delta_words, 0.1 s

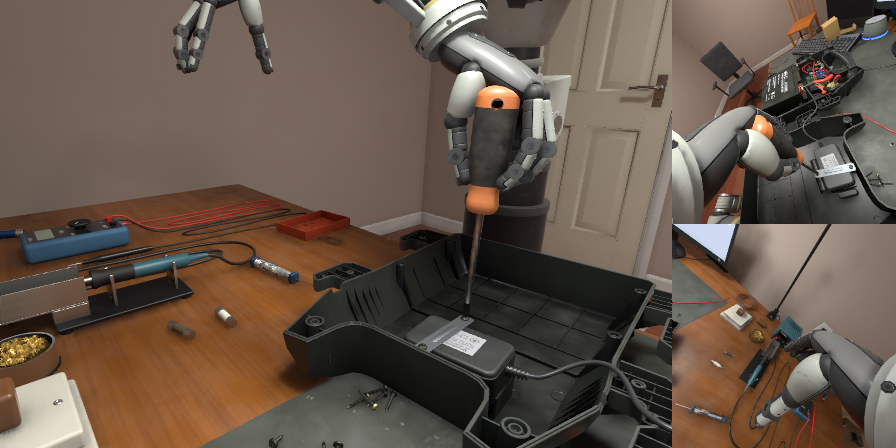R -126 -27 540, 0 100 0, -77 0 -63, 81, tips 13 -10 103, 18 89 104, 3 90 105, -11 90 102, -24 88 86. L 124 66 340, -9 99 -9, -88 -4 48, 20, tips 13 -23 104, 20 -54 104, 5 -56 103, -9 -36 47, -18 -35 43. Camera 254, 0 30 95, 100 -1 0

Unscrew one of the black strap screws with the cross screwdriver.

R left 1 down 2 near 3 tipaway 0 L right 4 down 29 near 1 ccw 2 tipright 1 close 15t502478493i499507499m501506499r500500500l500500500
